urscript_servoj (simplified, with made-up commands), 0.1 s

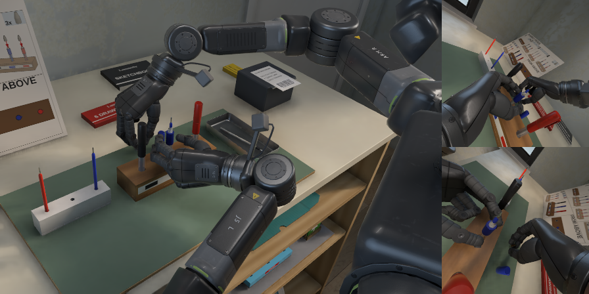R joints 106 38 -99 82 114 -52 -32, 586 -112 846, 0 0 -100, 36 93 0, 4, tips 15 35 124, 24 55 125, 7 52 124, -10 41 60, -22 41 54. L joints 55 -3 -77 107 -39 -105 152, 502 -105 892, 85 -49 -21, -50 -87 1, 25, tips 15 -27 124, 24 -67 126, 7 -67 125, -10 -40 66, -21 -39 59. Torso joints 174. Base. Camera 136 432 1376, 35 -72 -60, -85 -51 12
right: servoj([1.8457, 0.6604, -1.7285, 1.4395, 1.9886, -0.9142, -0.5626])
right: rq_move(245)
right: set_thumb([0.015, 0.035, 0.124])
right: set_index([0.024, 0.055, 0.125])
right: set_middle([0.007, 0.052, 0.124])
right: set_ring([-0.010, 0.041, 0.060])
right: set_little([-0.022, 0.041, 0.054])
left: servoj([0.9516, -0.0516, -1.3463, 1.8658, -0.6783, -1.8398, 2.6474])
left: rq_move(189)
left: set_thumb([0.015, -0.027, 0.124])
left: set_index([0.024, -0.067, 0.126])
left: set_middle([0.007, -0.067, 0.125])
left: set_ring([-0.010, -0.040, 0.066])
left: set_little([-0.021, -0.039, 0.059])
set_torso([0.174])
set_base([0.000, 0.000, 0.0000])

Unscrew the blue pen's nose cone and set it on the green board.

right: servoj([1.8074, 0.6612, -1.7305, 1.4401, 1.9671, -0.8835, -0.5742])
right: rq_move(255)
right: set_thumb([0.015, 0.040, 0.123])
right: set_index([0.023, 0.052, 0.124])
right: set_middle([0.006, 0.051, 0.124])
right: set_ring([-0.010, 0.041, 0.061])
right: set_little([-0.021, 0.040, 0.055])
left: servoj([0.9511, -0.0516, -1.3467, 1.8653, -0.6787, -1.8395, 2.6483])
left: set_ring([-0.010, -0.040, 0.065])
set_base([0.000, 0.000, 0.0003])
